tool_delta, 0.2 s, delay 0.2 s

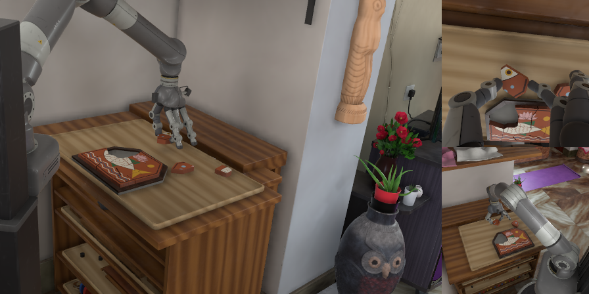R -126 632 1589, 0 100 -2, 71 -1 -71, 52, tips 0 -39 176, 30 111 168, 0 36 178, -30 108 169. Base. Camera 706, 4 38 92, 99 -10 0

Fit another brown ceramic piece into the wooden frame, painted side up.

R457487500503501404485t500504499i500500500m500494498r500500500 B500500500
